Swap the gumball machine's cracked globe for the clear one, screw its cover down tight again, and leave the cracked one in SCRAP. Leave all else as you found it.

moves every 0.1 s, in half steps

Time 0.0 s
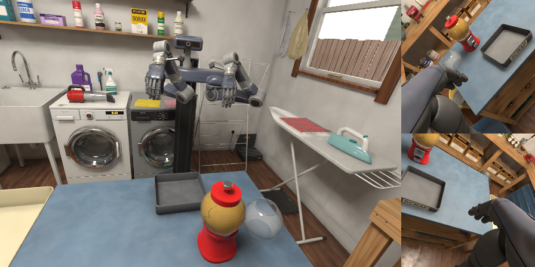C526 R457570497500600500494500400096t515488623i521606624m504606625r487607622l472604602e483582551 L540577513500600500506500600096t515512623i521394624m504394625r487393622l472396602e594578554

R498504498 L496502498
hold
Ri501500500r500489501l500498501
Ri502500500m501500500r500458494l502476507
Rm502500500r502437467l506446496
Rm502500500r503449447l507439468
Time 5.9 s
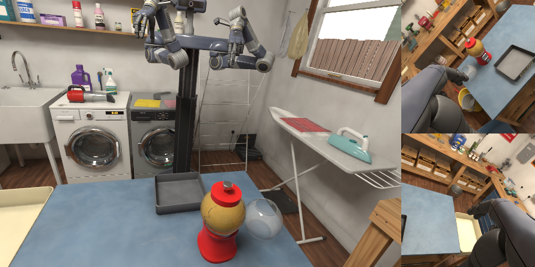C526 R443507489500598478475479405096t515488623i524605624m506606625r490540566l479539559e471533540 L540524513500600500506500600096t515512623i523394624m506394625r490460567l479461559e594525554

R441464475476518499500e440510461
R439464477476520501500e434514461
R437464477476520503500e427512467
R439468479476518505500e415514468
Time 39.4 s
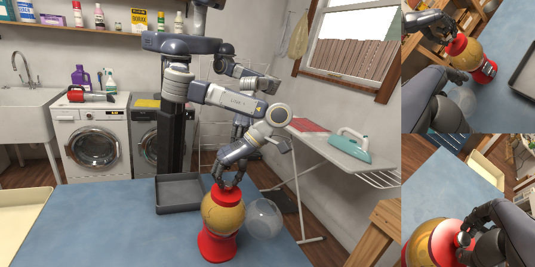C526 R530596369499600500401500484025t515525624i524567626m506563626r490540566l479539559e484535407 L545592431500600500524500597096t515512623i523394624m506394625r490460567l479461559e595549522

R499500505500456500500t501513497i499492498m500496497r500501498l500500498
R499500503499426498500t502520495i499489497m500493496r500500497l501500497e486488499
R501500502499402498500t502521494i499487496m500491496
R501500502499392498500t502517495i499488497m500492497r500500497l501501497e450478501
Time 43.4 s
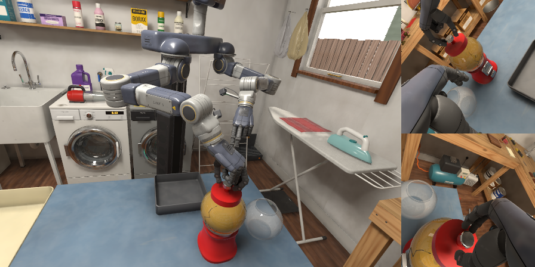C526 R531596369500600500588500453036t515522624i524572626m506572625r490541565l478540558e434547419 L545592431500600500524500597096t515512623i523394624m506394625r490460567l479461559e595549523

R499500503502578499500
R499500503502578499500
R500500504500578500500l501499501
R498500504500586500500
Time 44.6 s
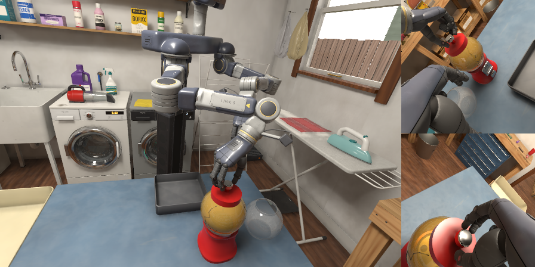C526 R531597369500600500410500456035t515522624i524572626m506572625r490540566l479539560e475543407 L545593431500600500524500597096t515512623i523394624m506394625r490460567l479461559e594549523

R497498506500562500500e591466506
R495498507500536500500
hold
hold
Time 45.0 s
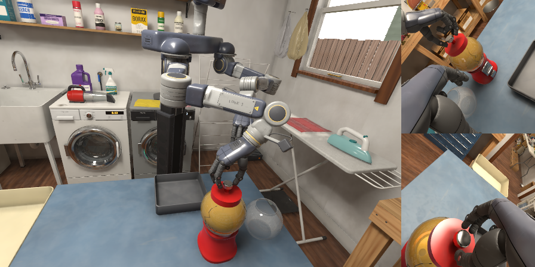C526 R530596369500600500403500478035t515522624i524572626m506572625r490540566l479539560e482539407 L545592431500600500524500597096t515512623i523394624m506394625r490460567l479461559e594549522

hold
R499502505500502500500t500502500i500498500m500499500e550494506
R499502505500504500500t500505500i500494500m500495500e548490507
R499498505500504500500e546494508
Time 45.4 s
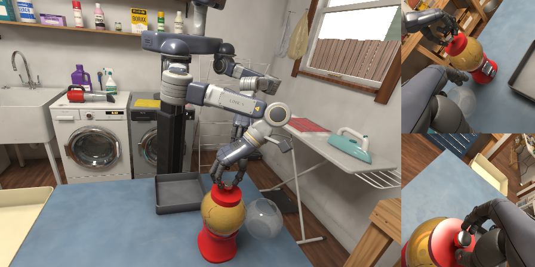C526 R530596369499600500402500479029t515524624i524568626m506569625r490540566l479539560e482537407 L545593431500600500523500597096t515512623i523394624m506394625r490460567l479461559e595549522

R497498506500504500500t500504500i500494500m500495500e546498508
R497500506500504500500t500504500i500494500m500495500e546500508
R497502506500504500500t500501500i500499499m500495500e549508509
R499500505500504500500t500499500m500495500
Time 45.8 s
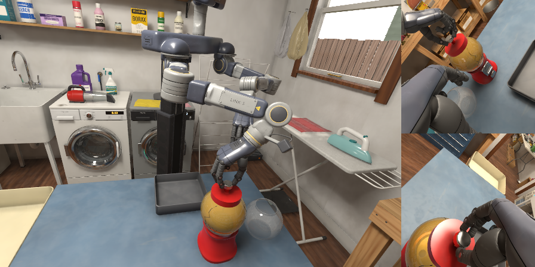C526 R530596369499600500402499482024t515526625i524566626m506563625r490540566l479539560e483535407 L545592431500600499524501597096t515512623i523394624m506394625r490460567l479461559e594549522

Rm500495500
R499502505500482500500t501505499i499496499m500499499
R499500505499454498500t501514497i499493499m500496498r500500498l500501498
R500500504499424498500t502520494i499489497m500493496r500500497l500500497e486488499
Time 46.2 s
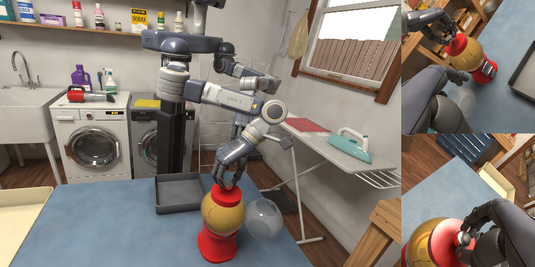C526 R530596369500600500408500460021t515528624i524566625m506562625r490540565l479539558e480535407 L545592431500600500524500597096t515512623i523394624m506394625r490460567l479461559e594548523

R499500503500402500500t501521494i498487497m499490496
R499500503500394500500r500500497l501500497e450482501
R502500503502392499500t502519494r500500497
R503500505502390499500i498487496l501501498
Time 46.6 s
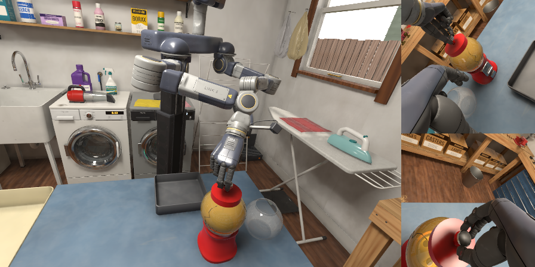C526 R530596369499600500466500406020t515529624i524566626m505562625r490540561l479539555e462529408 L545592431500600500524500597096t515512623i523394624m506394625r490460567l479461559e594548522

R501502506501390497500r500500497l500500498
R502502508501394497500e435510519
R503500510502400499500r500501497l500500498e454508517
R503502510502410499500e472514511
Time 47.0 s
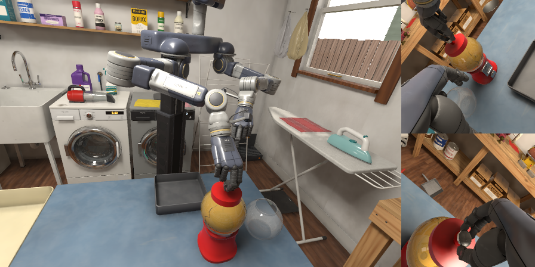C526 R530596369499600500542500409020t515529624i524566626m505562625r491541558l479540553e441528414 L545593431500600500524500597096t515512623i523394624m506394625r490460567l479461559e595549523

R503502510501422497500e489520504
R500502509501428497500m501491496r499501498l500501499
R499502507502432499500
R499502507502432499500
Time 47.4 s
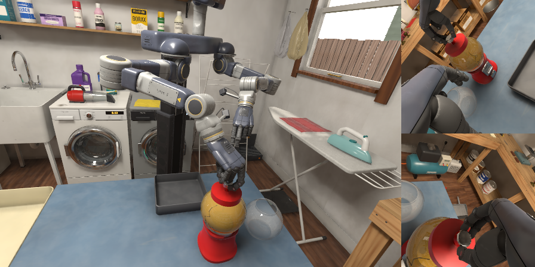C526 R530596368499600499583500444020t514529624i524566625m506562625r490542556l479541552e434532418 L545592431500600500523500597096t515512623i523394624m506394625r490460567l479461559e595549523

R500502509503432498500
R501502511503426498500r500502499l500501499e557584475
R502502512503416501500e582584467
R499502514503408501500e602556460
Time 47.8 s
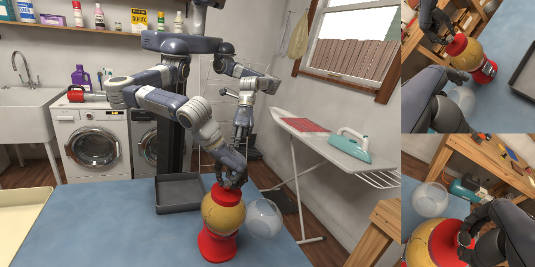C526 R531596368500600498600500500020t514529624i524566625m506562625r490543556l478542551e438548417 L545592431500600500523500597096t515512623i523394624m506394625r490460567l479461559e595549523

R499502514504400500500e623518453
R497502515505398501500e641488449
R496502516503416501500e631482460
R496502516503440501500e612482475
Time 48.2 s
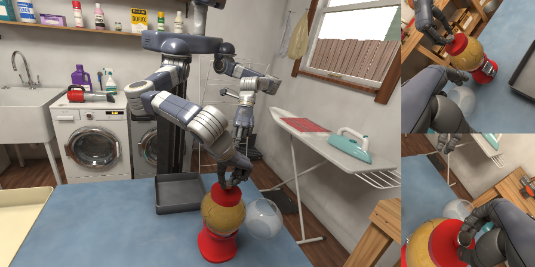C526 R531596368501600499578500562020t514528624i523565625m506561625r490543556l478542551e456548410 L546593431500600500523500597096t515512623i523394624m506394625r490460567l479461559e595549523

R496500516503468501500m500492497
hold
hold
R494502513
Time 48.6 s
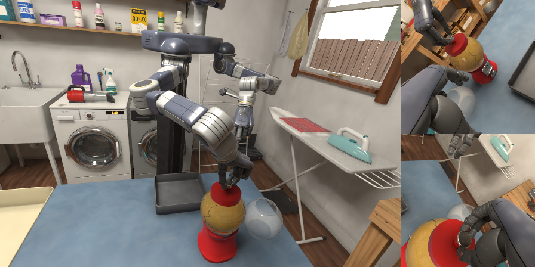C526 R531596369501600499573500569020t513528624i523565625m506561625r490543556l478542551e460547409 L545592431500600500524500597096t515512623i523394624m506394625r490460567l479461559e595549523

hold
Rt503515496i499491498m500495498
R494502513504498502500t501504499i500498499m500498499
R494502513504496502500t500499500i500501500m500501500
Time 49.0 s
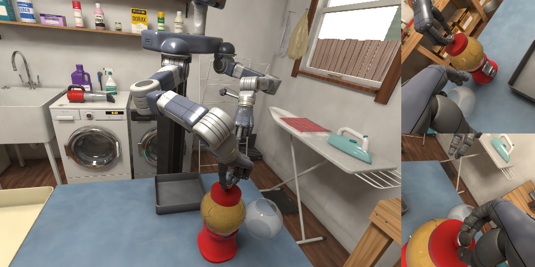C526 R531596369501600499572500570022t513527624i524565625m506562625r490543556l478542551e461547408 L545592431500600500524500597096t515512623i523394624m506394625r490460567l479461559e595549523

R494502513503496501500t500498500i500502500m500502500
R494502513503502501500t501497500i500504500m500504500
R494500510503520501500t501497500i500505500m500504500
R497500506500544500500t502496500i500505500m500508500r500499502l500499501
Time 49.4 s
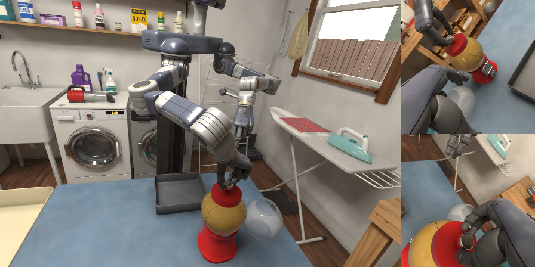C526 R530596369500600500578500562030t513523624i524569625m506567625r490543556l478542551e459547409 L545592431500600500524500597096t515512623i523394624m506394625r490460567l479461559e595549523

R499502505500576500500t502498500r500498506l501498505e460518514
R499500505500598500500m500504500r500498504l500499504
R498498504500600500500r500498507l501499506e453502518
R499498505501594497500
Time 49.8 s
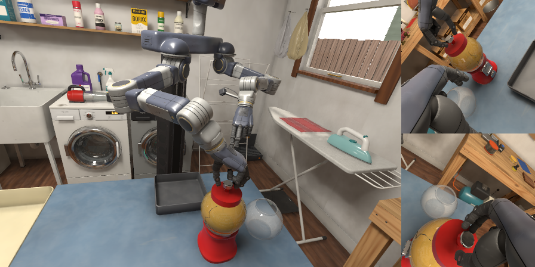C526 R530596369499600500600501497036t515521624i524572625m506572625r490540562l478540556e441550415 L545592431500600500524500597096t515512623i523394624m506394625r490460567l479461559e595549523

R500500504501586497500r500499505l501499504
R500500504499580498500r500500502l500500502e501466493
R500500504500576500500e517470486
R499498505502576499500
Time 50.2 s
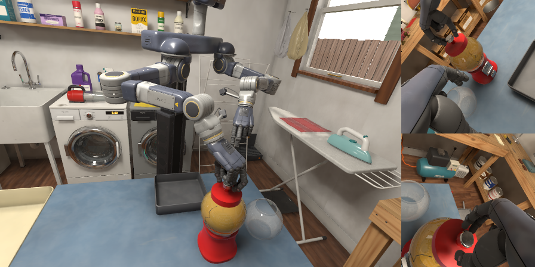C526 R530596369499600500585500447036t515521624i524572625m506572625r490540566l479539559e433544419 L545592431500600500524500597096t515512623i523394624m506394625r490460567l479461559e595549523

R499500505502576499500
R498502504500576500500
R499500503500584500500e576492459
R501500502500592500500
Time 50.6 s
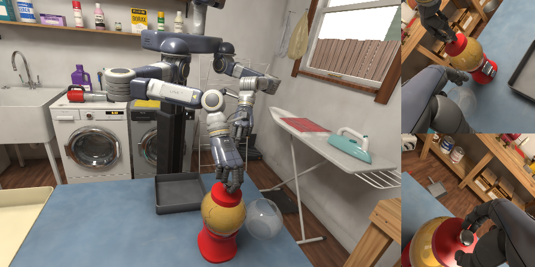C526 R530596369500600501532501405036t515521624i524572625m506572625r490540566l478539559e439541415 L545593431500600500523500597096t515512623i523394624m506394625r490460567l479461559e595549523

R499500503498598501500e614498454
R499500503500606500500
R498498504500610500500e640514466
R499500505501610502500
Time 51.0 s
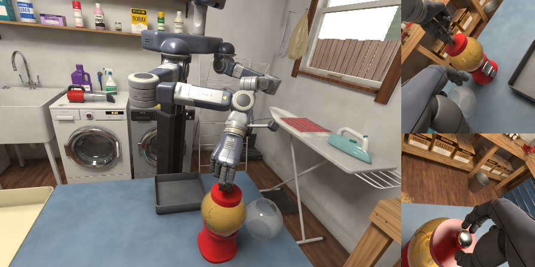C526 R531596368501600499454500411036t515521624i524572625m506572625r490540566l478539559e458542408 L545592431500600500524500597096t515512623i523394624m506394625r490460567l479461559e595549523

R498502508501610502500e641516489
R497506511503610501500e636486496
R496502509503594501500e617464503
R497498506500568500500e598468506
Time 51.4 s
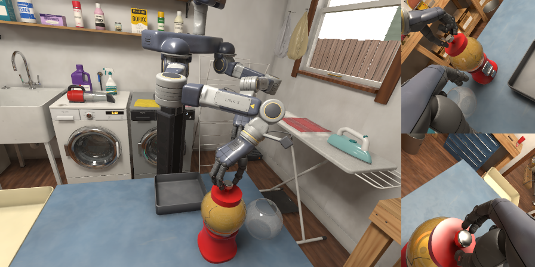C526 R531596369499600500406500466036t515521624i524572625m506572625r490540566l478539559e478539407 L546592431500600500524500597096t515512623i523394624m506394625r490460567l479461559e594548523

R497498506500540500500
hold
Re550502506
hold
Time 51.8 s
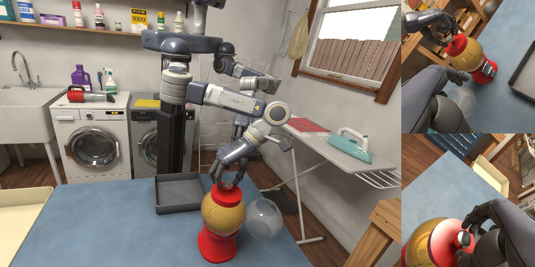C526 R530596369499600500403499477036t515521624i524572625m506572625r490540566l478539559e482536407 L545592431500600500524501597096t515512623i523394624m506394625r490460567l479461559e594548522

hold
R498502508502502499500i500499500m500499500
Rt500505500i500495500m500495500
R497500506500504500500e547496506
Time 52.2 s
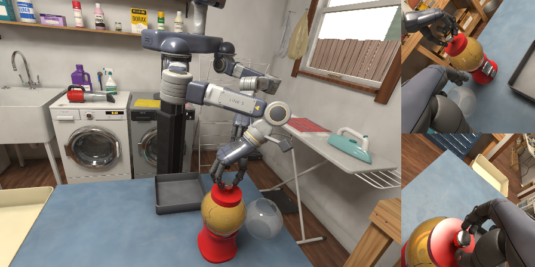C526 R531596369500600501402500478031t515524624i524569625m506570625r490540566l478539559e482536407 L545592431500600500523500597096t515512623i523394624m506394625r490460567l479461559e594548523

Ri500495500m500495500e550492506
R498498504499504498500t500504500i500495500m500495500
R499500505500506500500t500504500i500495500m500495500
R497502506500506500500t500499500i500500499m500495500
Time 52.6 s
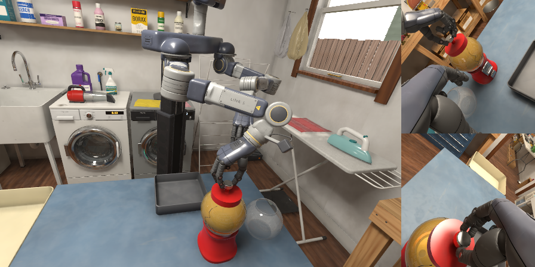C526 R530596369499600500402499482023t515526625i524566626m506564625r490540566l478539559e483534407 L545592431500600500524500597096t515512623i523394624m506394625r490460567l479461559e594549523

R497502506500504500500i500501500m500495500
R497502506500500500500t501502500i499497500m500499500
R499502505500482500500t501512498i499493499m500498499r500500499l500500499
R500500504499458498500t502517496i499490498m500494497r500500497l501500497e517494502
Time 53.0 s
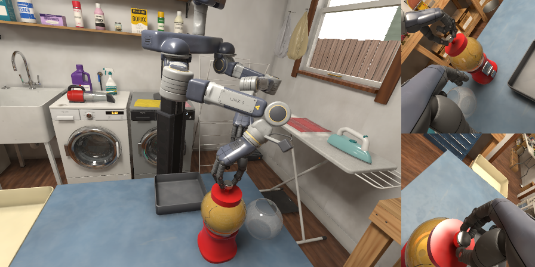C526 R530596369499600500404499473022t515527624i524566626m506562625r490540565l478539559e482534407 L545592431500600500524500597096t515512623i523394624m506394625r490460567l479461559e594549523

R500500504499428498500t501517495i499490497m500493496
R499500503500404500500t501517495i498488496m500492496r500500497e468476500
R499500503500392500500t502518495i498487496m499491496r500500497l501500498
R502500503500390500500t502520494i498486496m499490496l500500498
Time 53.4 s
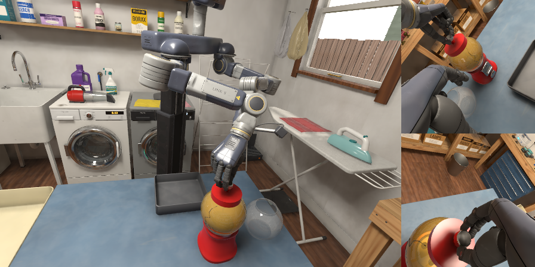C526 R530596369499600500446499416020t514529624i524566626m506562625r490540561l479539556e468527407 L545592431500600500524500597096t515512623i523394624m506394625r490460567l479461559e594549522

R503500505502392499500r500500497l500500498
R503500505501392497500m500491496r500500497l500500498
R502500508501392497500t503519494l500501498e432508518
R503500510501396497500e450508517
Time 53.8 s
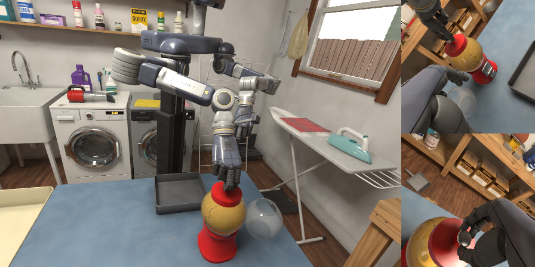C526 R530596369499600500525500403020t514529624i524566626m506562625r490540558l479540553e446526412 L545592431500600500524500597096t515512623i523394624m506394625r490460567l479461559e595549523

R503502510501410497500r500501498l500501498e467518512
R500502509501424497500e486528503
R500502509502430499500e502530496
R501502506502432499500t504519494r499502499l500501499
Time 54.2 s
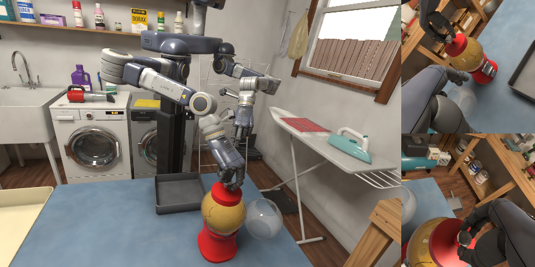C526 R530596368499600499574500433020t513529624i524565626m506562625r490541557l478541551e436528417 L545593431500600500523500597096t515512623i523394624m506394625r490460567l479461559e595549523

R499502507502432499500
R500502509502432499500
R501500511502426499500e552588475
R501500511503416498500e575604474
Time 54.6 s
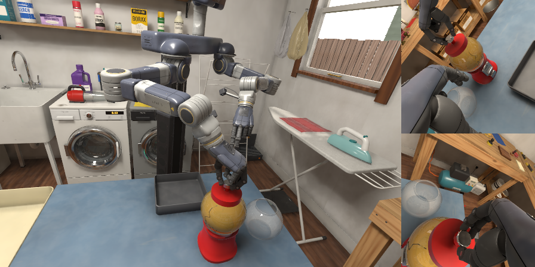C526 R531596368499600498598500482020t514529624i524565626m506561625r490542556l478542551e435542417 L545592431500600500524500597096t515512623i523394624m506394625r490460567l479461559e595549523

R498502513504410500500e601574463
R497502515504400502500e621520454
R497502515503398501500t504520493m500492497r500501500e635488451
R497502515504418500500e626482463
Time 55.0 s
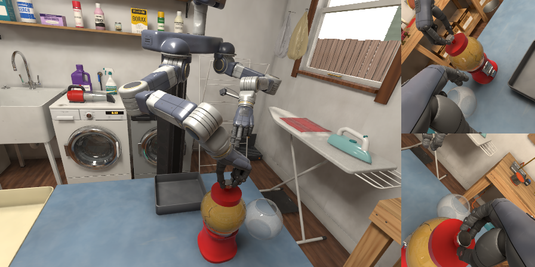C526 R531596368501600499586500551020t514528624i524565626m506561624r490543556l478542551e451549411 L546593431500600500523501597096t515512623i523394624m506394625r490460567l479461559e595549523

R496502516504444500500e609484473
R495500515503472501500
hold
Rm500494498
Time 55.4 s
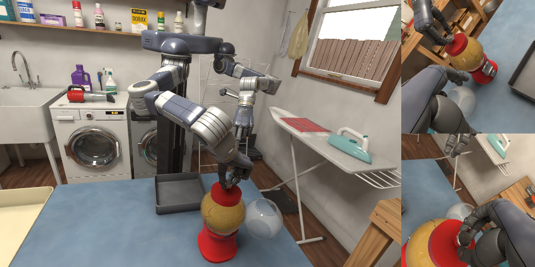C526 R531596368501600499575500566020t514528624i524565626m506561624r490543556l478542551e459547409 L545593431500600500524500597096t515512623i523394624m506394625r490460567l479461559e595549523

R494502513
hold
Rt503515496i498491497m500495498
R494502513503498501500t501504499i499497499m500499499
R494502513503496501500t500499500i500501500m500501500
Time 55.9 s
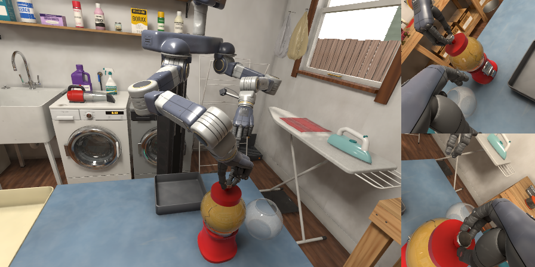C526 R531596369501600499574500567021t513527624i524565626m505561625r490543556l478542551e459547409 L546592431500600500524500597096t515512623i523394624m506394625r490460567l479461559e595549523

R494502513504494502500t500498500i500502500m500502500
R494502513504500502500t501497500i500504500m500503500
R494500510503516501500t501497500i500506500m500504500
R497500506500538500500t502495500i500506500m501508500r500500503l500499501
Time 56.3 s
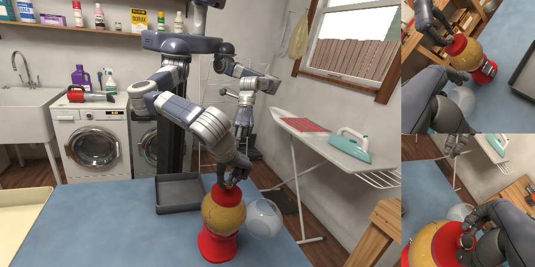C526 R531596369500600500579500561030t514523624i524570626m505567625r490543556l478542551e458548409 L545592431500600500524500597096t515512623i523394624m506394625r490460567l479461559e595549523

R499502505500570500500t501497500i500503500m501509500r500500504l501498505e467516512
R498502504500596500500t501499500m501505500r500496505l500498504
R498498504500600500500m500501500r500498506l501498504e453502518
R499498505502594499500r500500503l501499505
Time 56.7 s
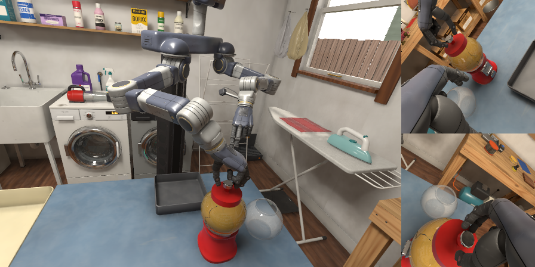C526 R530596369499600500600501498036t515521624i524572626m506573625r490540563l478539556e441550415 L545592431500600500524500597096t515512623i523394624m506394625r490460567l479461559e595549523

R500498504501586497500m500499500r500501503l501500504
R501500506499580498500r500500502
R500500504500576500500
R498500504500576500500r500499501
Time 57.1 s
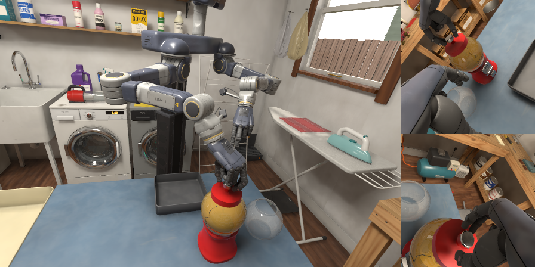C526 R531596369499600500581500441036t515521624i524572626m506572625r490541565l479539559e434545419 L545592431500600500523500597096t515512623i523394624m506394625r490460567l479461559e595549523

R498500504500576500500
R500500504499576498500
R499500503499584498500
R499500503500592500500e594500455
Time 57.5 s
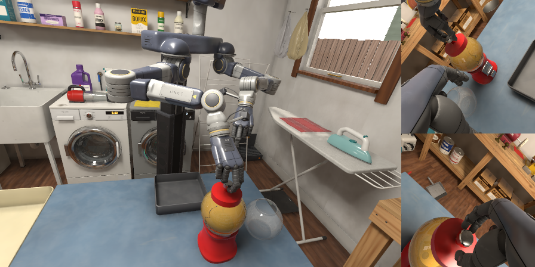C526 R531596369500600500532500405036t515521624i524572626m506572625r490540566l479539559e439542415 L545592431500600500524500597096t515512623i523394624m506394625r490460567l479461559e595549523

R500500504500600500500
R499500503500606500500e630506458
R499502505502610499500
R499502505503610501500e646514477
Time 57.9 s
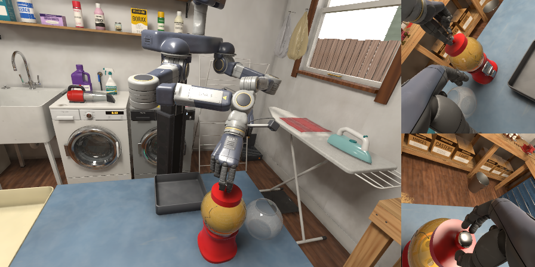C526 R531596369501600499454500411036t515521624i524572626m506572625r490540566l479539559e458543408 L545592431500600500523500597096t515512623i523394624m506394625r490460567l479461559e595548523

R498504508504610502500e641512489
R496500509501610502500e636486496
R496502509501592502500e618464502
R497498506500562500500e591462506
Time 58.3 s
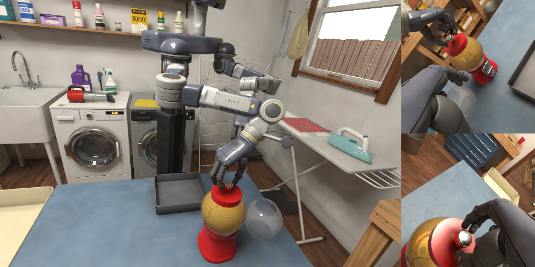C526 R531596369499600500406499465036t515521624i524572626m506572625r490540566l479539559e478539407 L546593431500600500524500597096t515512623i523394624m506394625r490460567l479461559e595549522

R497498506500534500500
hold
hold
hold
Ri500498499
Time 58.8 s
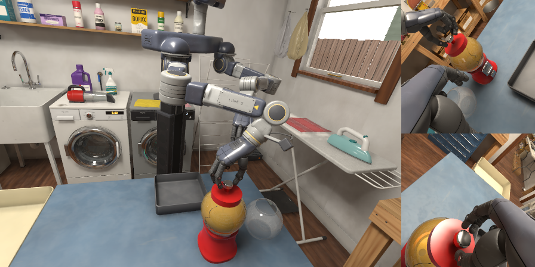C526 R530596369499600500403499474036t515521624i524572626m506572625r490540566l479539559e482537407 L545592431500600500524500597096t515512623i523394624m506394625r490460567l479461559e594548523

R499500505502502499500t500505500i500493499m500495500e545494507
R497500506499504498500i500494500e547492506
R499498505499504498500e545496507
R497500506500504500500t500504500i500501500m500495500e548500507
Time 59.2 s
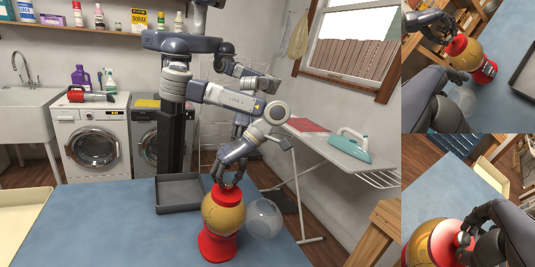C526 R531596369500600500403500476027t515526624i524567626m506567625r490540566l479539559e482534407 L545592431500600499524501597096t515512623i523394624m506394625r490460567l479461559e594548523

R497500506500504500500e550508506
R497500506500504500500t500499500m500495500e547510506
R497502506500506500500m500495500e548510507
R497500506500502500500t500501500m499500500
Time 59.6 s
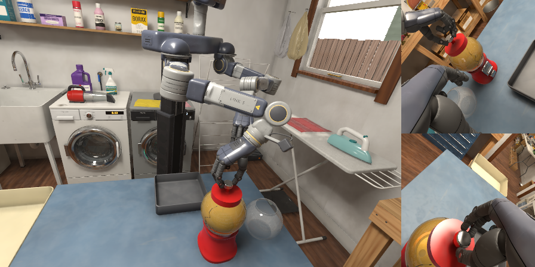C526 R530596369499600500402499480025t515525624i524568625m506563625r490540566l479539559e483534407 L545592431500600500524500597096t515512623i523394624m506394625r490460567l479461559e594549523

R499500505502486499500t501508499i499497500m500498499
R500500504500466500500t501512498i499495499m500497498r500500497l500500497
R498500504499434498500t501510498m500496498l501500497
R497500502499406498500t500510497i500495498m500495497r500500497e467482498
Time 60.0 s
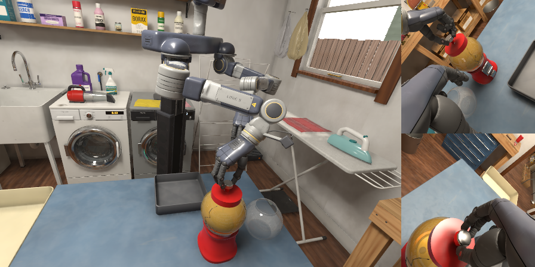C526 R531596369499600500408499461022t515528624i523567625m506563625r490540564l479539558e477532407 L545592431500600500524500597096t515512623i523394624m506394625r490460567l479461559e594549522

R499500503500394500500t501512496i499493498m500493497r500500497l501501498
R499500503500392500500t501513496l500500498
R501500502499392498500r500500497l500500498
R502500503499392498500t500513496r500500497l500500498e430500515
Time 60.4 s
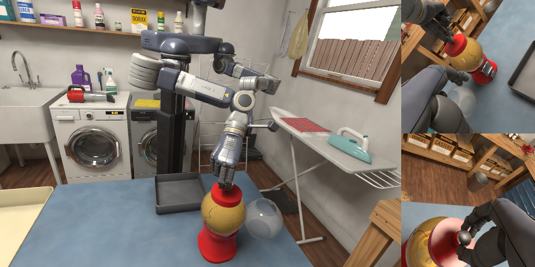C526 R530596369499600500473500404021t515529624i523567625m506563625r490540560l479539555e457528409 L545592431500600500524500597096t515512623i523394624m506394625r490460567l479461559e594549522

R503500505502392499500t500514496i499492498l500501498
R504500507502396499500m500493497r500501498l500501498e444514518
R503500510501408497500t501516496i499491498m500491497r500501498l500501498e464514514
R503500510501420497500t501518494i499490497m500490496
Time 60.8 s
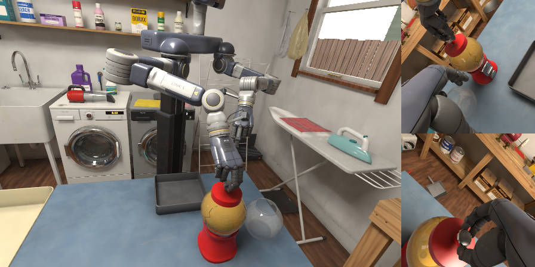C526 R530596368499600500548500412021t515530624i523567625m506563625r490541558l478541552e439527415 L545592431500600500524500597096t515512623i523394624m506394625r490460567l479461559e595549523

R503500510501428497500r500501499l500501499
R503500510501430497500i499489497
R503500510502432499500r499501499
R503500510502432499500
